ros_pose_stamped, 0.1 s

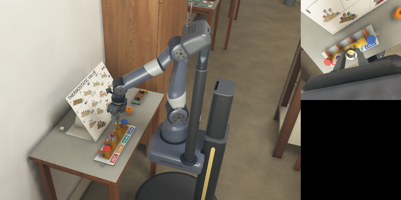R 359 121 152, 15 -3 -99, -22 -97 0, 34. Base. Camera -205 1280 1218, 25 -77 -59, -95 -32 3
pose: {position: {x: 0.3585, y: 0.1212, z: 0.1516}, orientation: {x: 0.991, y: -0.112, z: 0.077, w: 0.007}}
gripper: {position: 0.0342}
base: {forward: 0.0000, left: 0.0000, turn_left: 0.000}

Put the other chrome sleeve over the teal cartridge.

pose: {position: {x: 0.3475, y: 0.1101, z: 0.1345}, orientation: {x: 0.995, y: -0.073, z: 0.073, w: 0.006}}
gripper: {position: 0.0260}
base: {forward: -0.0002, left: -0.0002, turn_left: 0.000}
